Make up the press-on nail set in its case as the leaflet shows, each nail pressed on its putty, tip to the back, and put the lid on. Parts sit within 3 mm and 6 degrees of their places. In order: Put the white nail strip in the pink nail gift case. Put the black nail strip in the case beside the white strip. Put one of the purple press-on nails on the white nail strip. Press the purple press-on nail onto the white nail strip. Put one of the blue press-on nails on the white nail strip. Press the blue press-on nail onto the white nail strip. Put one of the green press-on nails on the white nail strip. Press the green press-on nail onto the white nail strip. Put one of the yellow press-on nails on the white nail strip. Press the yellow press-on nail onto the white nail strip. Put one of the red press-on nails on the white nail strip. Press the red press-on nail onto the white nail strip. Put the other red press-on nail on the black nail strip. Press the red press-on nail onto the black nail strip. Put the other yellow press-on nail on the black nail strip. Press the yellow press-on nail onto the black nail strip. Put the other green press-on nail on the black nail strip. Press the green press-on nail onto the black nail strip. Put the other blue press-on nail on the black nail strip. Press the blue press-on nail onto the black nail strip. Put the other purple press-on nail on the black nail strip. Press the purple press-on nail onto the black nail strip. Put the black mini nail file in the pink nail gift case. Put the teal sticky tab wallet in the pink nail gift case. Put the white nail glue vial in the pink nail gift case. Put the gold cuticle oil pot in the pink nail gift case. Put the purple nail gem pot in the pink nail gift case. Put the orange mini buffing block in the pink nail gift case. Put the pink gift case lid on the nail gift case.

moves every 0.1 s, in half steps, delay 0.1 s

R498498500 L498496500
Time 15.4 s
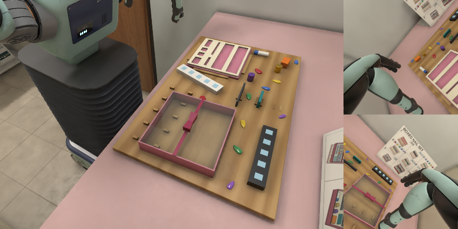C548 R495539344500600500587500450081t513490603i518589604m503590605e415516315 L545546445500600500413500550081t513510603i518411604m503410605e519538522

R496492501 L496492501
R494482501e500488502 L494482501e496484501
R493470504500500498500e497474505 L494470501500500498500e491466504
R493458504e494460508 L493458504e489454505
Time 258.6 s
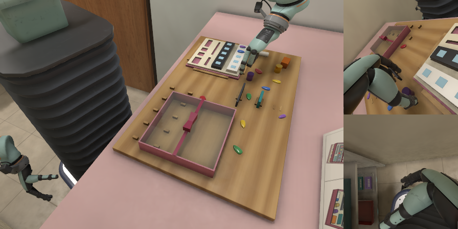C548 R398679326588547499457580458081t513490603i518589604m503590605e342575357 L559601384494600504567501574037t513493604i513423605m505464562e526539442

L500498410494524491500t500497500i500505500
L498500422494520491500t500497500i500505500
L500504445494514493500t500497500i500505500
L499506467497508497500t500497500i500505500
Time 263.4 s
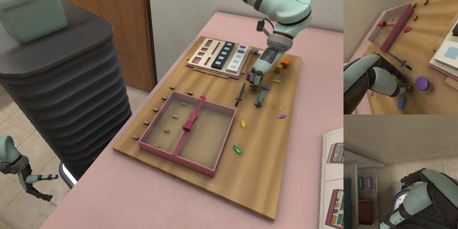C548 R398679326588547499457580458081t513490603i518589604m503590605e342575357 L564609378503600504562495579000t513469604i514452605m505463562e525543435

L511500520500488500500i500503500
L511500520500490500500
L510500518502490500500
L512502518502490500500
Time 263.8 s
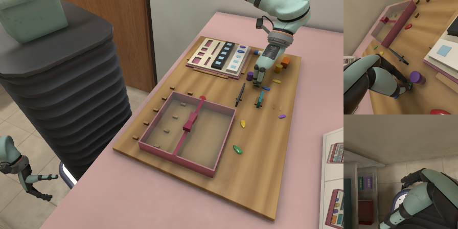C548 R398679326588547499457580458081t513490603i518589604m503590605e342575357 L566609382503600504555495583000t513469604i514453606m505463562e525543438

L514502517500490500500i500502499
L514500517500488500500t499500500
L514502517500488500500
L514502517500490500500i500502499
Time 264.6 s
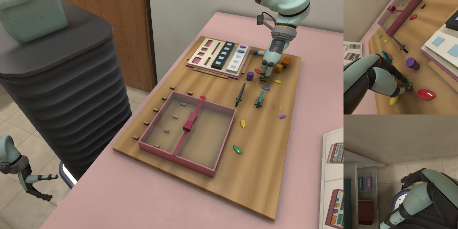C548 R398679326588547499457580458081t513490603i518589604m503590605e342575357 L573609388502600505540495591000t513469604i514453605m505463562e526541440

L516500515500488500500e501498504
L516500515500490500500i500501500
L516500515500490500500t500501500
L514500517500490500500
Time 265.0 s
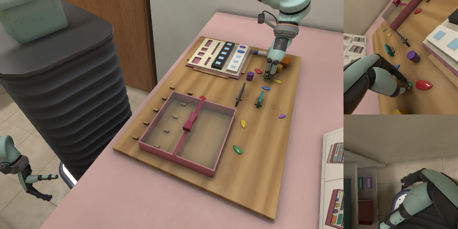C548 R398679326588547499457580458081t513490603i518589604m503590605e342575357 L577609392501600504532496595000t513469604i513453605m505463562e526541441

L509500521502492500500
L505500519502494500500
L501500514
hold
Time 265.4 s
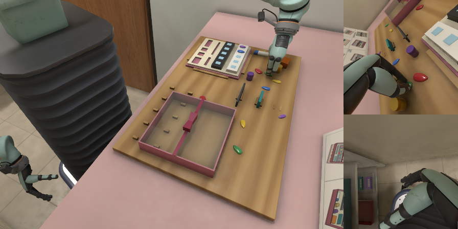C548 R398679326588547499457580458081t513490603i518589604m503590605e342575357 L578609395501600505529495596000t512469604i513453605m505463562e526541443

hold
hold
L497500507500492500500t500500501
L495500515500486500500
L494500518500482500500
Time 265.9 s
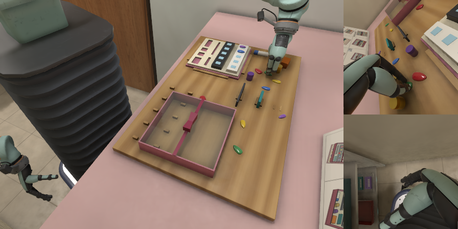C548 R398679326588547499457580458081t513490603i518589604m503590605e342575357 L578609396501600505525495597000t512469605i513453605m505463562e525541446

L495502513500478500500t501500500
L497502513500474500500
L499502513500474500500
L498502511500474500500t501501500i499501500
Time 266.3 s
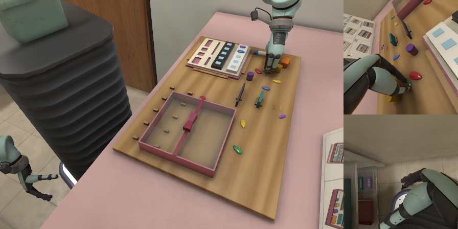C548 R398679326588547499457580458081t513490603i518589604m503590605e342575357 L577609399500600505506495600000t512468605i513453605m505463562e523540454

L498500509500474500500
L498502509498474500500t501501500
L498502511498472500500
L498502509500472500500i500500499
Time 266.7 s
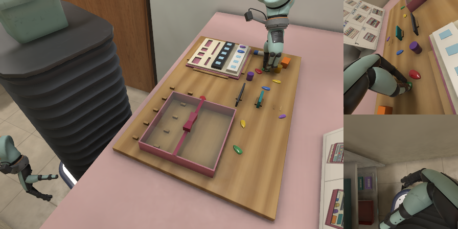C548 R398679326588547499457580458081t513490603i518589604m503590605e342575357 L577609400499600505488495599000t512469604i513453606m505463562e521539460

L498502509500474500500
L498500509500474500500t502501500
L500500508500472500500
L500502508500472500500
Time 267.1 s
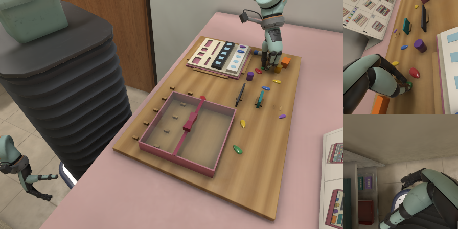C548 R398679326588547499457580458081t513490603i518589604m503590605e342575357 L578609402498600504466495594000t513469604i513452605m505463562e520536464

L498500509500474500500t500497499i500502499
L498500509500474500500t500493498i501506498m500500498e503478512
L500500508500472500500t501488496i502511496m500500497
L500500508500472500500t501485494i502514494
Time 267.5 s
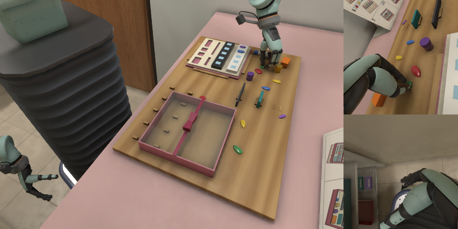C548 R398679326588547499457580458081t513490603i518589604m503590605e342575357 L578609404498600504450495586000t513468604i514453605m505463561e521532467

L498500509500474500500t501488496i502511496m500500497
L498502509500474500500t500496499i501504499m500500497
L498502509500472502500t500498500i500502500
L498502509500474502500i500502499m500500498
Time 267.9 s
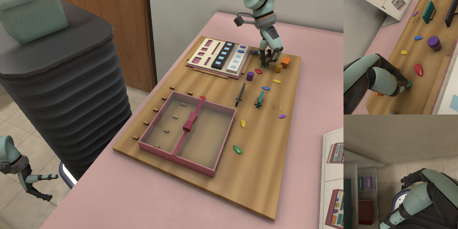C548 R398679326588547499457580458081t513490603i518589604m503590605e342575357 L578609405497600503434496575000t513465603i514456604m506463558e520529468

L500502508500478500500
L499502506500482500500
L499502504502486500500t500498499m500500499
L499498502502492500500i500501500
